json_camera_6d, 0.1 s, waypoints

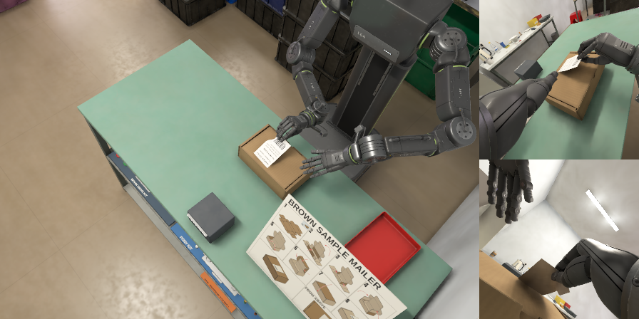R 151 -70 1363, -73 68 5, -27 -22 -94, 0, tips 11 35 104, 14 43 105, 3 44 105, -10 38 101, -23 40 92. L 294 10 1305, 0 23 97, 99 -14 3, 24, tips 47 -87 63, 22 -118 85, 4 -129 85, -15 -122 82, -34 -104 70. Base. Camera 2084, 4 -48 -88
{"right": {"position": [0.151, -0.070, 1.363], "rotation": [0.628, 0.696, -0.347, -0.274, -0.220, -0.936], "gripper": 0.000, "thumb": [0.011, 0.035, 0.104], "index": [0.014, 0.043, 0.105], "middle": [0.003, 0.044, 0.105], "ring": [-0.010, 0.038, 0.101], "little": [-0.023, 0.040, 0.092]}, "left": {"position": [0.294, 0.010, 1.305], "rotation": [-0.147, -0.962, 0.232, 0.989, -0.143, 0.034], "gripper": 0.024, "thumb": [0.047, -0.087, 0.063], "index": [0.022, -0.118, 0.085], "middle": [0.004, -0.129, 0.085], "ring": [-0.015, -0.122, 0.082], "little": [-0.034, -0.104, 0.070]}, "base": [0.000, 0.000, 0.000]}

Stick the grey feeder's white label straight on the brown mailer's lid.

{"right": {"position": [0.156, -0.064, 1.384], "rotation": [0.628, 0.694, -0.351, -0.320, -0.180, -0.930], "gripper": 0.000, "thumb": [0.015, 0.051, 0.098], "index": [0.016, 0.031, 0.102], "middle": [0.003, 0.041, 0.103], "ring": [-0.010, 0.037, 0.100], "little": [-0.023, 0.040, 0.092]}, "left": {"position": [0.294, 0.010, 1.306], "rotation": [-0.151, -0.961, 0.231, 0.989, -0.147, 0.035], "gripper": 0.023, "thumb": [0.047, -0.087, 0.063], "index": [0.022, -0.120, 0.081], "middle": [0.003, -0.128, 0.086], "ring": [-0.015, -0.122, 0.082], "little": [-0.034, -0.104, 0.071]}, "base": [0.000, 0.000, 0.000]}
